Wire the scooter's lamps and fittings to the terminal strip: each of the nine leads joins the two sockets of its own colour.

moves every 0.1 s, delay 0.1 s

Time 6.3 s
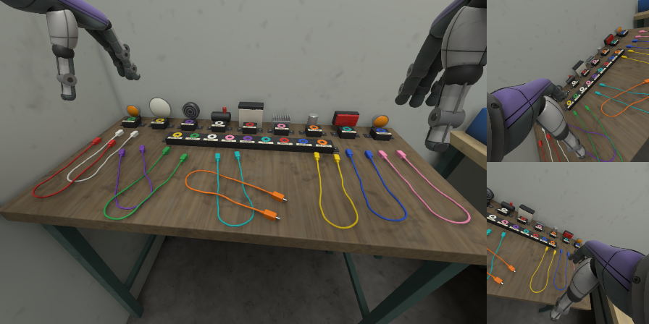C538 R550525303500600500537500593096t515488623i521606624m504606625r487607622e602501241 L444526336500600500463500407096t515512623i521394624m504394625r487393622e388525280 E522537

hold
R499500500
R496502500499499503500
R491506499498499507500
R484509498498498512500
R477512496496497516500
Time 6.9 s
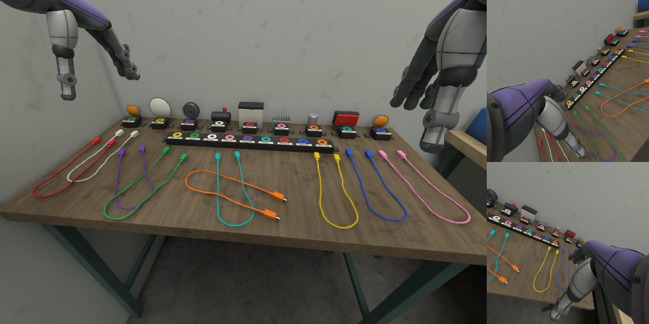C538 R548526303495600499537503593096t515488623i521606624m504606625r487607622e602502242 L444526336500600500463500407096t515512623i521394624m504394625r487393622e388525280 E522537

R472513494494497521500
R466512492493497526500
R462508489491498530500
R459504485488499535500
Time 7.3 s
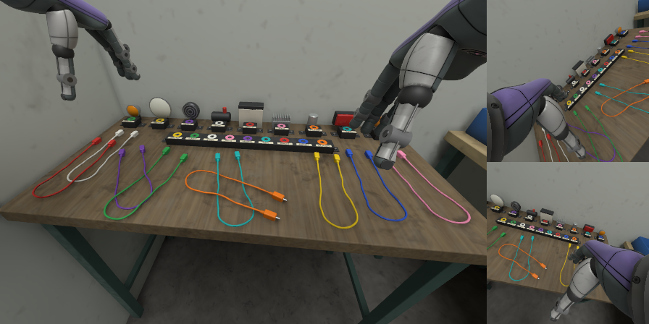C538 R535531300467594490529520594096t515488623i521606624m504606625r487607622e604509244 L444526336500600500463500407096t515512623i521394624m504394625r487393622e388525280 E522537

R459497482484501539500
R460488480481502543500
R465477480478503545500
R473467482473505548500
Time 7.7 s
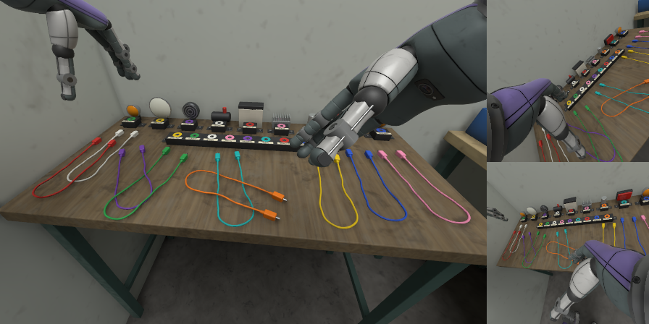C538 R515529292423557474509551585096t515488623i521606624m504606625r487607622e607522245 L444526336500600500463500407096t515512623i521394624m504394625r487393622e388525280 E522537

R485459486468506549500
R498452492464506551500
R513450501460506552500e503548488
R529453510457506551500e501548485
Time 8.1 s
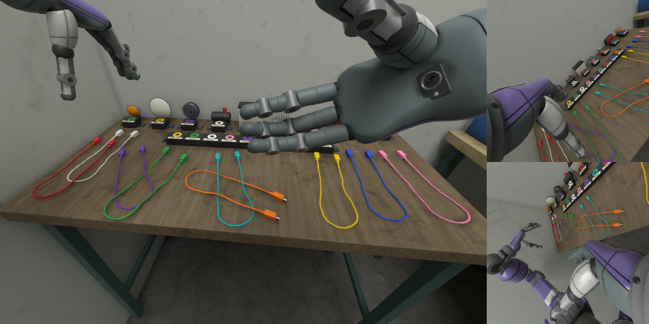C538 R507509286406479473467576556096t515488623i521606624m504606625r487607622e610539242 L444526336500600500463500407096t515512623i521394624m504394625r487393622e388525280 E522537

R545460519454505552500e501546479
R558471527452504553500
R566488532452502551500
R573504536451501552500
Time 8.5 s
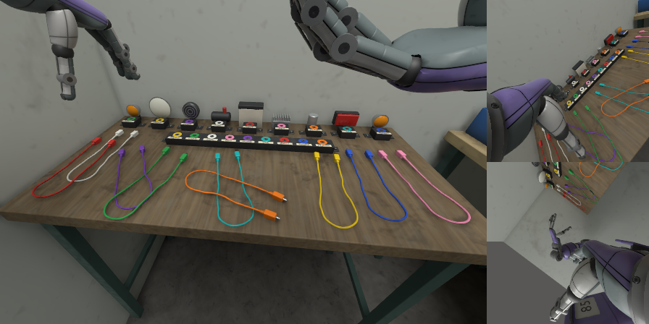C538 R526489294447417517417555514096t515488623i521606624m504606625r487607622e611557234 L444526336500600500463500407096t515512623i521394624m504394625r487393622e388525280 E522537

R575522536452500552500
R572539533454500550500
R568553528455500549500
R560563519457500547500
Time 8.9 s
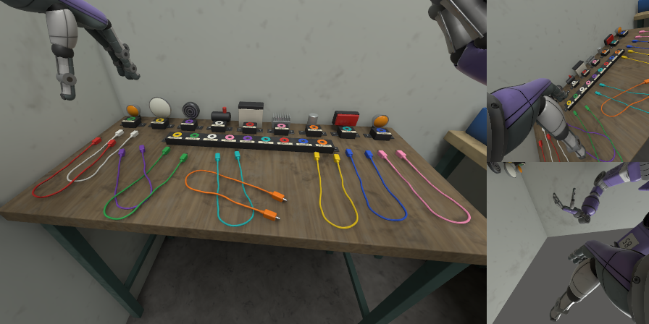C538 R559498312508435576401485498096t515488623i521606624m504606625r487607622e609572220 L444526336500600500463500407096t515512623i521394624m504394625r487393622e388525280 E522537

R551570511459501545500
R542575503461502544500e492516466
R532573494464503540500e491513469
R524573487465504538500e493509469
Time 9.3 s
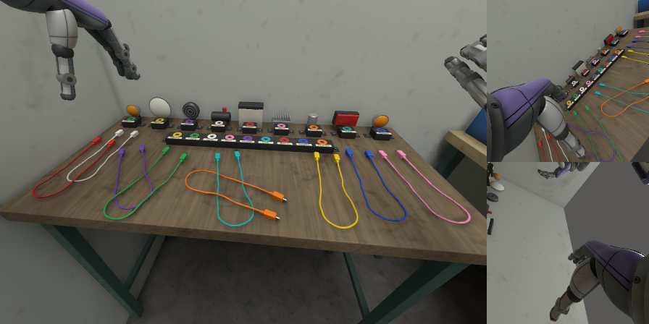C538 R582529318530504595430433525096t515488623i521606624m504606625r487607622e607579205 L444526336500600500463500407096t515512623i521394624m504394625r487393622e388525280 E522537

R516565481469504533500e495504472
R509559478471504529500e496502474
R504550476475504525500e496500478
R500543476478504522500e497499480
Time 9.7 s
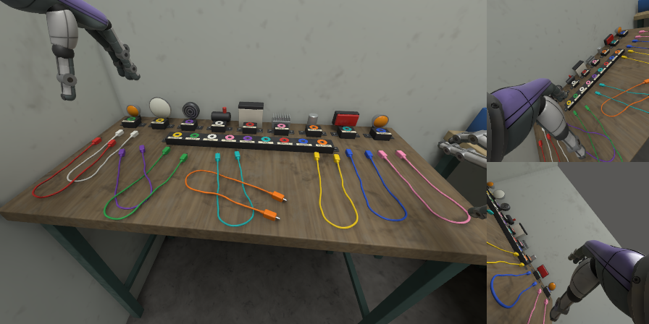C538 R590560310518560578469428562096t515488623i521606624m504606625r487607622e605581193 L444526336500600500463500407096t515512623i521394624m504394625r487393622e388525280 E522537

R498537477480503519500e498498483
R497528480483502514500e499497487
R497520483487502510500
R498514488491502508500
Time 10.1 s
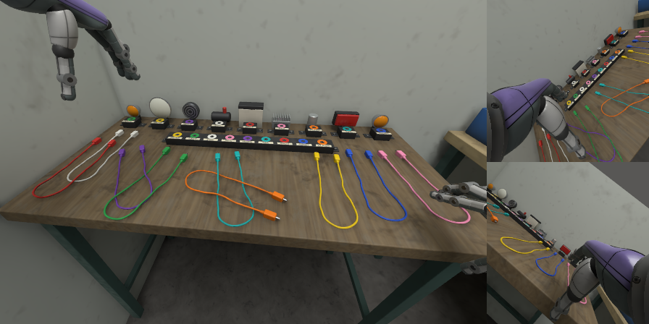C538 R588577299501582557491444582096t515488623i521606624m504606625r487607622e604581185 L444526336500600500463500407096t515512623i521394624m504394625r487393622e388525280 E522537

R499508493495501505500
hold
hold
hold
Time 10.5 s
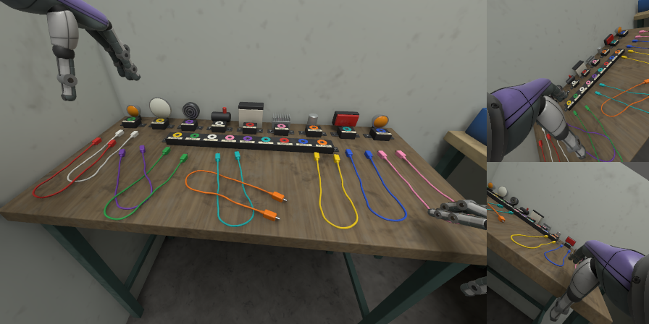C538 R588581295495587549497451587096t515488623i521606624m504606625r487607622e603580183 L444526336500600500463500407096t515512623i521394624m504394625r487393622e388525280 E522537

hold
L501500500
L502501501500501501500
L503503502501502502500
L504505503501502502500
L505506503502503502500e502504505
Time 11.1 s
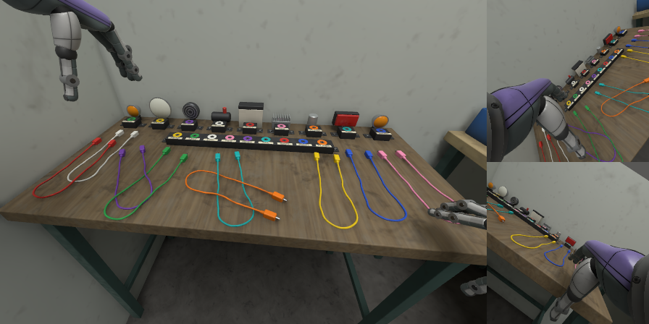C538 R588581295495587549497451587096t515488623i521606624m504606625r487607622e603580183 L444527336499600500462500408096t515512623i521394624m504394625r487393622e388525281 E522537

L506506504502504502500
L508508504502504503500
L509509505503505504500e503504507
L510511505503506504500e503507507
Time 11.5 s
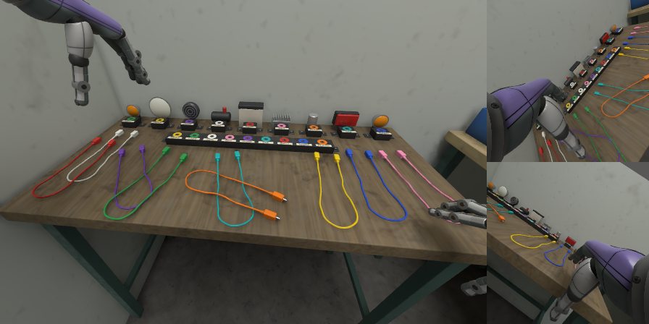C538 R588581295495587549497451587096t515488623i521606624m504606625r487607622e604580183 L447529338495600503457501410096t515512623i521394624m504394625r487393622e389526282 E522537

L511513505502506503500e503507507
L511513505503506503500e503507506
Re500501501 L511514505503507504500e504510507
Re499500500 L512516505504507504500e505512507
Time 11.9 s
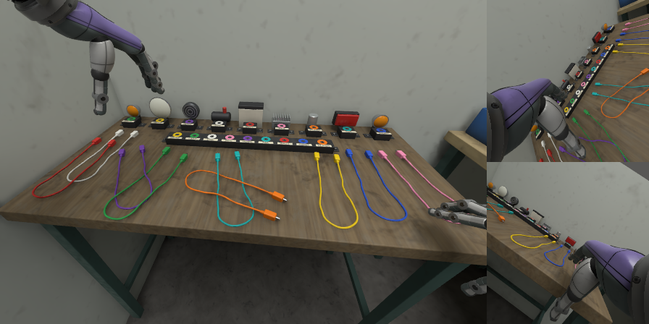C538 R588581295495587549497451587096t515488623i521606624m504606625r487607622e604580183 L451534340490599508449502414096t515512623i521394624m504394625r487393622e390529285 E522537

L512518505504507503500e504514505
L511518504503508503500e503515504
L511519504503508502500e504515504
L510520503503507502500e502519502
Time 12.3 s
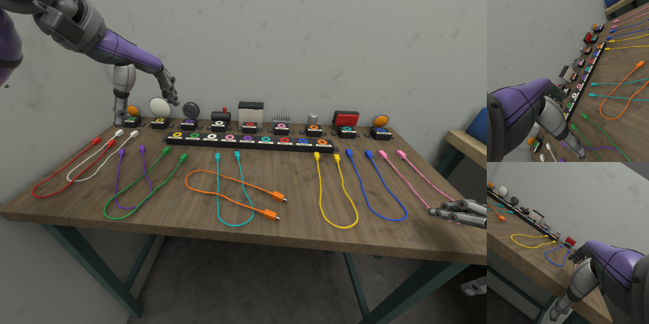C538 R588581295495587549497451587096t515488623i521606624m504606625r487607622e603580183 L456542343486598514440503420096t515512623i521394624m504394625r487393622e392535288 E522537

L508521502504506502500e501520500
L506521502504506502500e502519499
L504521502503506501500e501520497
L503521501503505501500e500521495
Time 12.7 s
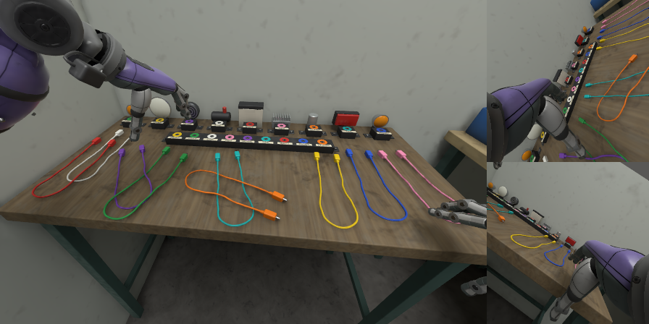C538 R588581295495587549497451587096t515488623i521606624m504606625r487607622e603580183 L459550344485597521432505427096t515512623i521394624m504394625r487393622e393543288 E522537

L500521500503504501500e499521493
L498521499504504502500e497520490
L496520499504503502500e497520489
L493518499503502502500e497518488
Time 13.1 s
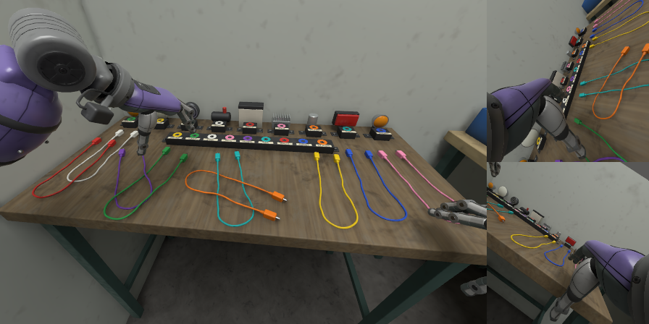C538 R588581295495587549497451587096t515488623i521606624m504606625r487607622e603580183 L460559345485595527427508432096t515512623i521394624m504394625r487393622e392552285 E522537

L491518498503501502500e496516486
L490517497503500502500e495515485
L489516497503500503500e495513485
L488514497503500503500e495511484
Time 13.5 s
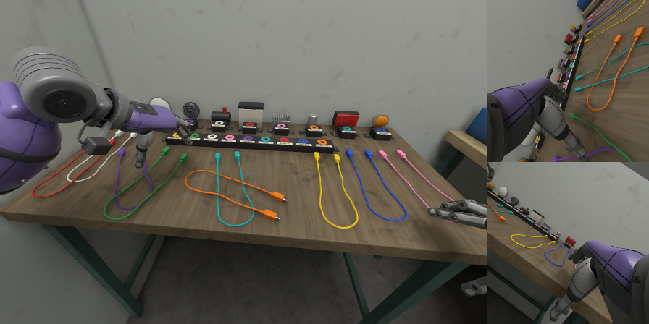C538 R588581295495587549497451587096t515488623i521606624m504606625r487607622e603580183 L456567344483593532425509434096t515512623i521394624m504394625r487393622e391559279 E522537

L487512497503500503500e495508484
L487511497502499503500e495508485
L488510497502499503500e495505486
L488509497502499503500e495503486
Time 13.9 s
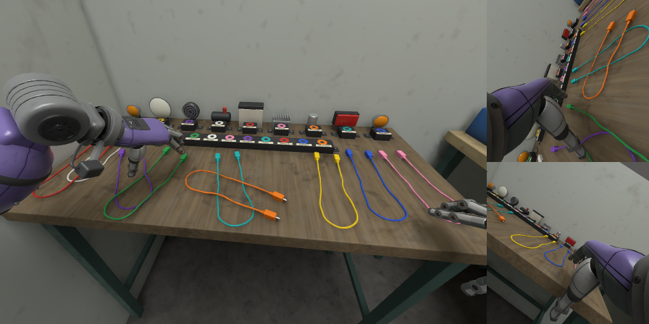C538 R588581295495587549497451587096t515488623i521606624m504606625r487607622e603580183 L451572343479591536425509434096t515512623i521394624m504394625r487393622e389564272 E522537

L488507497502499504500e494502487
L490506497502499503500e497502490
L492504498501499502500e497502492
L493503498501500502500e498501493
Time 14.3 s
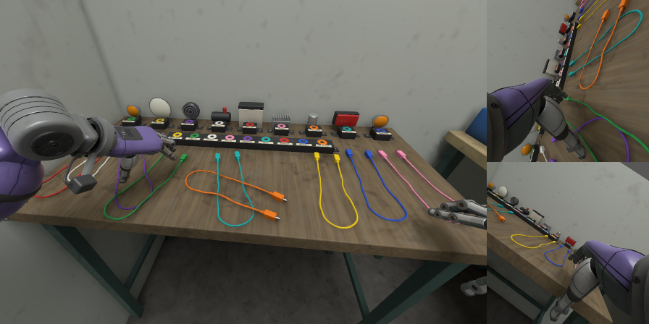C538 R588581295495587549497451587096t515488623i521606624m504606625r487607622e603580183 L446575342475589538426508433096t515512623i521394624m504394625r487393622e387565267 E522537

L495502498501500502500e498500495
L497502499
hold
hold
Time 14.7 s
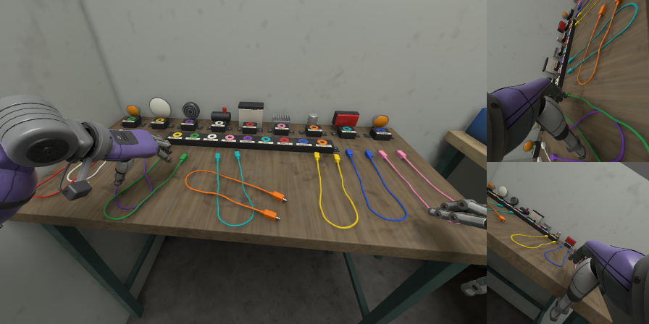C538 R588581295495587549497451587096t515488623i521606624m504606625r487607622e603580183 L443576341473588539426507433096t515512623i521394624m504394625r487393622e386566264 E522537

hold
R500499500 L500498500
R500495500e502491499 L500494500e499492500
R500488500e503483498 L500488500e498485499
R500482500e503477497 L500483500e498479499
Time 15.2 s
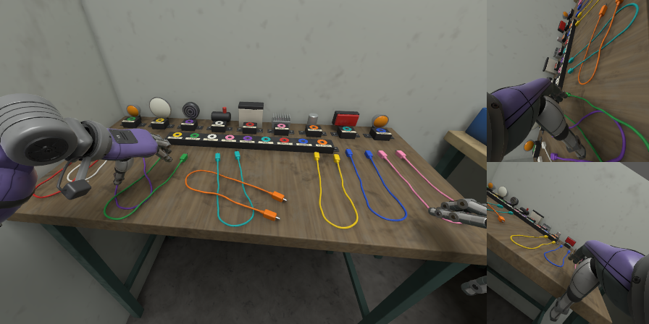C538 R588581296495587549497451587096t515488623i521606624m504606625r487607622e604579183 L443576341472588539426507433096t515512623i521394624m504394625r487393622e386565265 E522537

R500477500e503474498 L500478500e498476500
R500474500e504471499 L500473500e498472501
R500473500e504472499 L500473500e498472501
R500475500501500500500e503474499 L500475500e498473500
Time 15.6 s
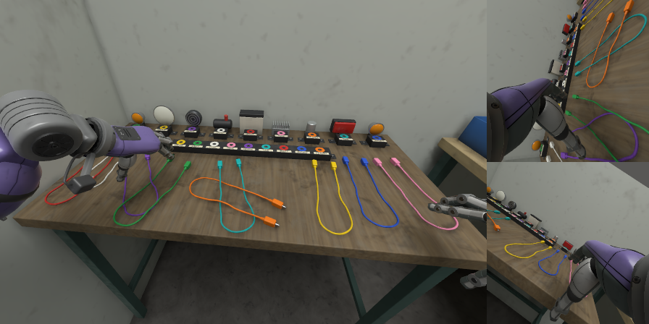C538 R589580298495587549497451587096t515488623i521606624m504606625r487607622e606577185 L444575343472588539426507433096t515512623i521394624m504394625r487393622e386563267 E522537

R500477500e502475499 L500477500e498475500
R500480500e501478499 L500480500e499478499
R500479500e501478500 L501480500501500500500e499478499
R500479500e501478500 L500479500e499478499
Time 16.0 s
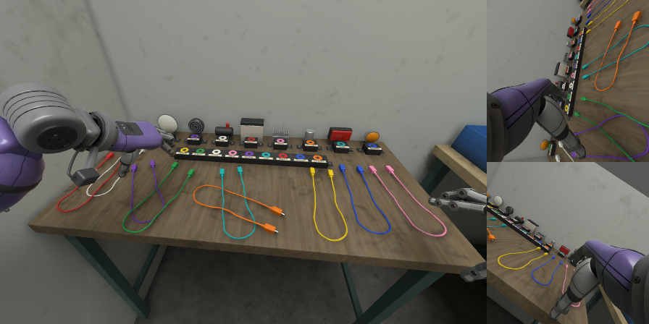C538 R589578300495587550497450587096t515488623i521606624m504606625r487607622e608575186 L445574345472588539426507433096t515512623i521394624m504394625r487393622e386562269 E522537

R500479500e501477500 L500478500e499477500
R500479500e501478500 L500479500e499477500
R500479500e501478500 L500480500e499477500
R500480500e501478500 L500480500e499478500
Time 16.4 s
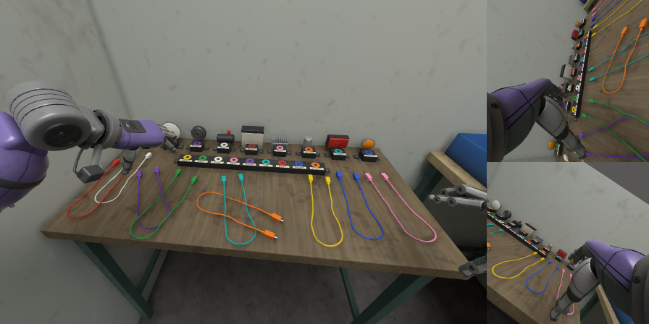C538 R590578301495587550497450587096t515488623i521606624m504606625r487607622e609574188 L446573347472587540426507433096t515512623i521394624m504394625r487393622e386560271 E522537

R500480500e501478500 L500479500e499478500
R500481500e500478500 L500481500e499478500
R500481500e500478500 L500481500e499477499
R500483500e500477499 L500482500e499477499
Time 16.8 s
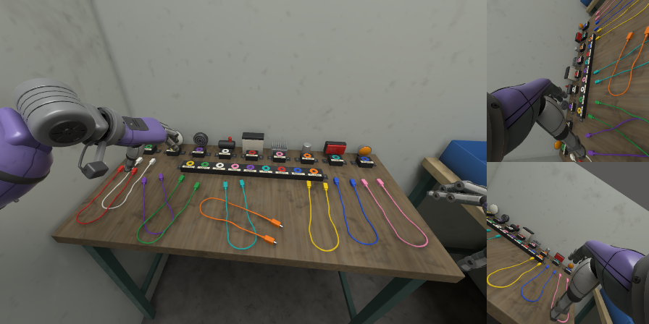C538 R591578303495587550497450586096t515488623i521606624m504606625r487607622e610573190 L446573349472587540426507433096t515512623i521394624m504394625r487393622e386559272 E522537

R500489500499500500500e499480498 L500489500499500500500e500481498
R500494500e499486498 L500494500e500487498
R500499500 L500499500
hold
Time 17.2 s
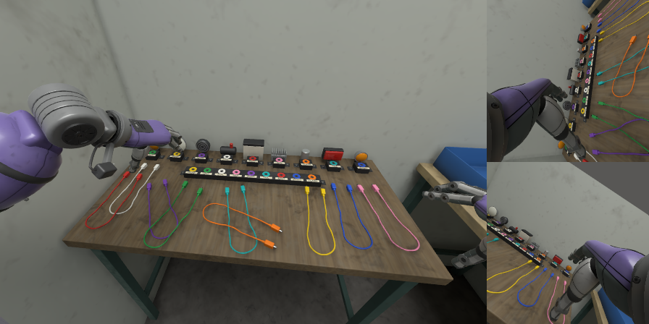C538 R592581305495587549497450587096t515488623i521606624m504606625r487607622e611573191 L447576351472588539426507433096t515512623i521394624m504394625r487393622e387559274 E522537

R500499500 L500499500
hold
hold
B504500503
B514499514
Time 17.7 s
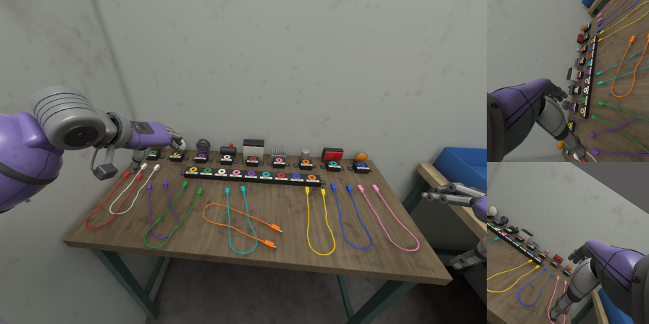C538 R592581305495587549497451587096t515488623i521606624m504606625r487607622e611573191 L447576351472588539426507433096t515512623i521394624m504394625r487393622e387560274 E522537

B529499528
B543499541
B553499550
B558499555
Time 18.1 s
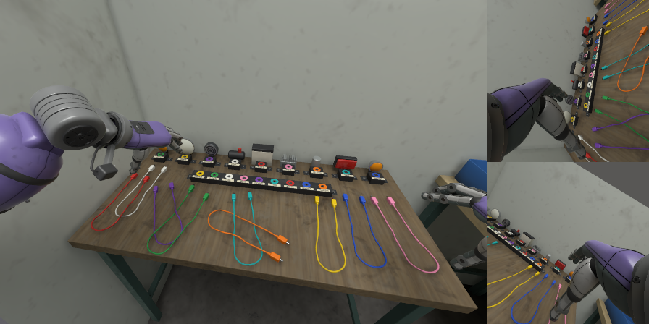C538 R592581306495587549497450587096t515488623i521606624m504606625r487607622e611573192 L447576351472588540426507433096t515512623i521394624m504394625r487393622e387560274 E522537

B559499557
B554499552
B545499543
B533499531
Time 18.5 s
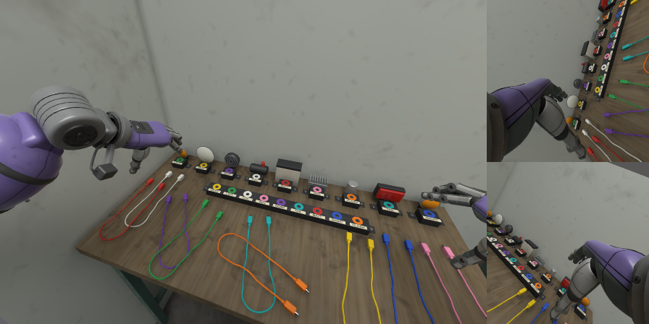C538 R591581305495587549497451587096t515488623i521606624m504606625r487607622e610573190 L447576351472588539426507433096t515512623i521394624m504394625r487393622e387560273 E522537

B518499518
hold
hold
hold
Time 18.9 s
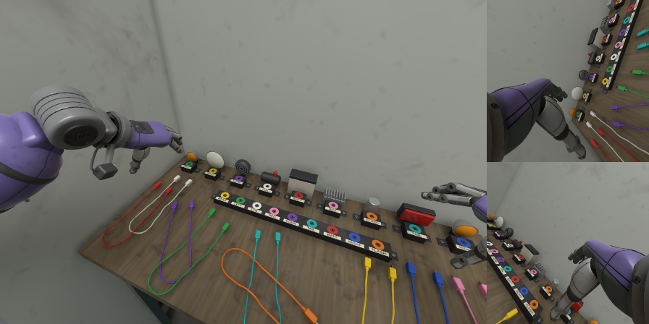C538 R592581305495587549497451587096t515488623i521606624m504606625r487607622e611573190 L447576351472588539426506433096t515512623i521394624m504394625r487393622e387559273 E522537

hold
hold
hold
hold
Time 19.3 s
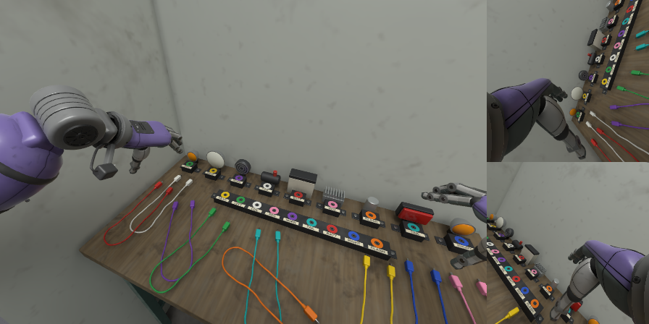C538 R592581305495587549497451587096t515488623i521606624m504606625r487607622e611573191 L447576351472588539426507433096t515512623i521394624m504394625r487393622e387559273 E522537

E498502
E483519
E458547
E433575
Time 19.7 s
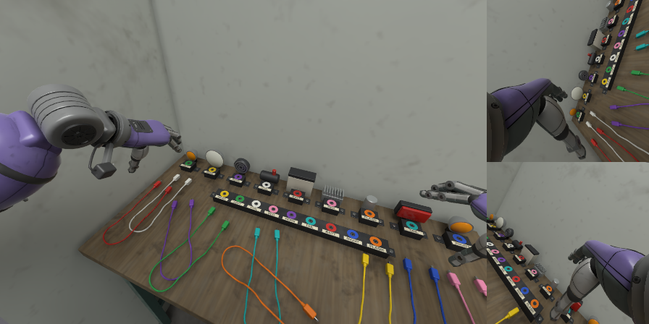C539 R590581307495587549495451587096t515488623i521606624m504606625r487607622e612573193 L445576350472588539427507432096t515512623i521394624m504394625r487393622e386559272 E521538

E421588
E429580
E454552
hold
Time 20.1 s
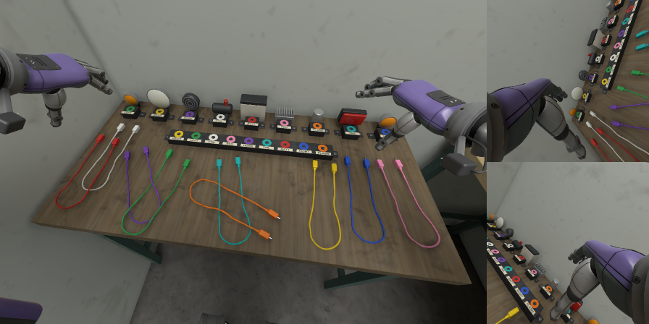C557 R564574332481587545471451582096t515488623i521606624m504606625r487607622e617566229 L413569332462588529449507414096t515512623i521394624m504394625r487393622e379553240 E505557

hold
hold
hold
hold
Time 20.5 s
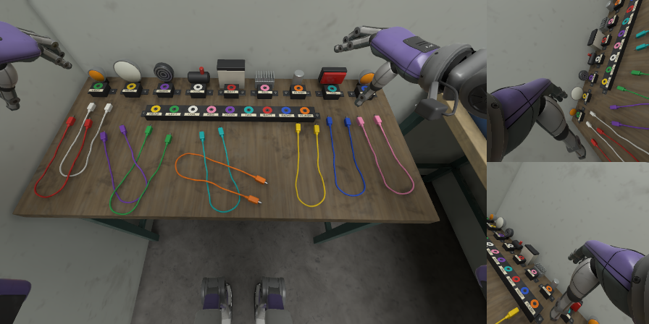C563 R556573338477587544464451579096t515488623i521606624m504606625r487607622e617565239 L405568326460588526456507410096t515512623i521394624m504394625r487393622e378551232 E500562

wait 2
Li499500500m500508500r500502501
Li497500500m500530494r500525500
Li495500500m501553474r501555484
Li495500500m502550454r502559458
Lm502529458r502537446
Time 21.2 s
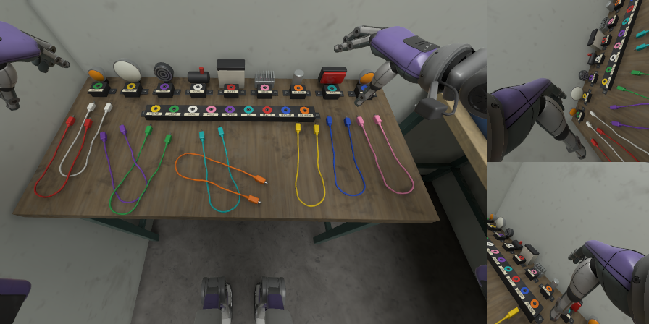C563 R556573338477587544464451579096t515488623i521606624m504606625r487607622e617565239 L405568326460588526456507410080t515512623i517395624m505439609r488437614e378551232 E500562

Lm501509476r501510465
Lr501501485
Lm500500498r501500496
hold
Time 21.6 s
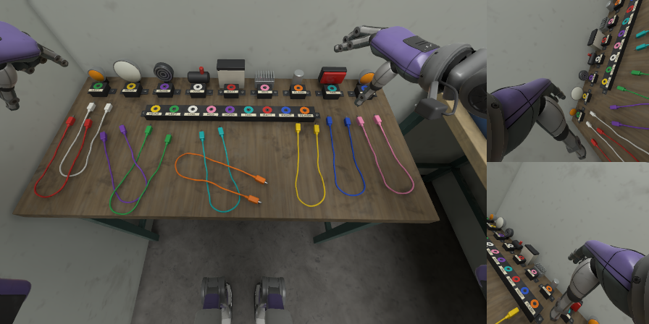C563 R556573338477587544464451579096t515488623i521606624m504606625r487607622e617565239 L405568326460588526456507410072t515512623i515395624m506457575r490459568e378551232 E500562

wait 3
Ri499500500m500490500r500497501
Ri497500500m500466493r500476499
Ri495500500m501445471r501442481
Ri495500500m502452457r502441455
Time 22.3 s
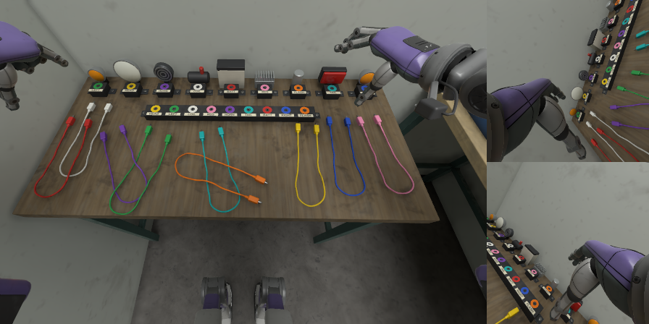C563 R556573338477587544464451579096t515488623i520606624m504592624r487599623e617565239 L405568326460588526456507410072t515512623i515395624m506456575r490460567e378551232 E500562

Rm502474462r503464450
Rm501493481r502490468
Rm500498493
Rm500500495r500500494
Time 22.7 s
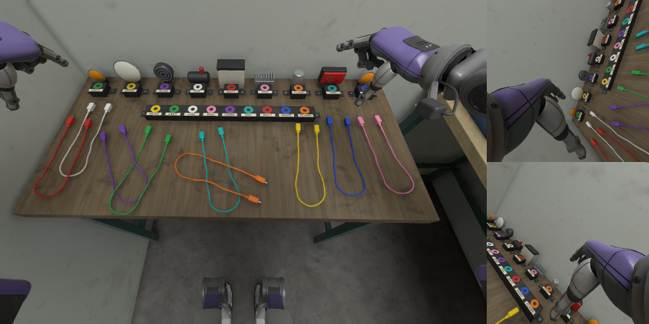C563 R556573338477587544464451579072t515488623i515605624m506544580r490540572e617565239 L405568326460588526456507410072t515512623i515395624m506456575r490460567e378551232 E500562

hold
hold
hold
hold
hold
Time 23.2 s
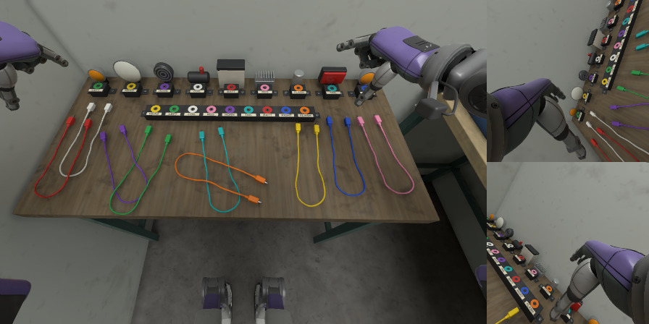C563 R556573338477587544464451579072t515488623i515605624m506544575r490540566e617565239 L405568326460588526456507410072t515512623i515395624m506456575r490460567e378551232 E500562

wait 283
R495501502499503500500t500502501i500492502
R490501504497507501500t500507502i500487502
R488501504495512502500t500512501i500484501
R489501504494515503500t500513501i500488500
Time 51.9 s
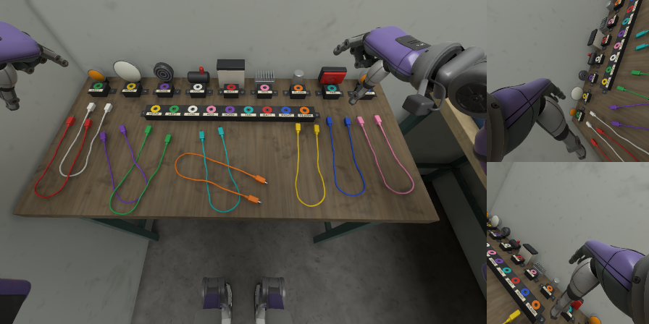C563 R554573339479588543471453583063t515492624i515595626m506544575r490540566e614568242 L405568326460588526456507410072t515512623i515395624m506456575r490460567e378551232 E500562

R490501503494517504500i500489500
R490501502495518504500i500488500
R490501502495518504500t500504498i500488500
R491502501495517505500t500508499i500488500
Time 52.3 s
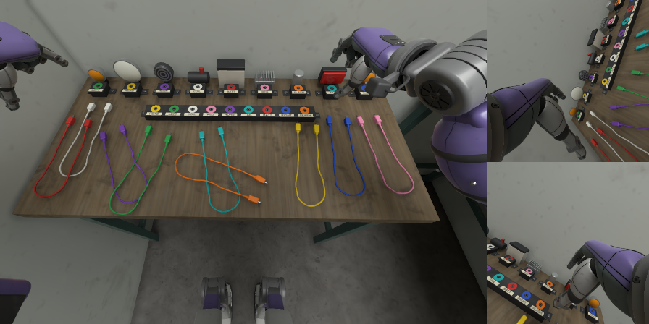C563 R549574340484590540495459591043t515504625i515579626m506544575r490540566e605577251 L405568326460588526456507410072t515512623i515395624m506456575r490460567e378551232 E500562

R492503501495517506500t500510500i500495500
R493504500495517507500t500511500i500494500
R492503500496517507500t500511500i500496500
R492504500497517507500t500511500
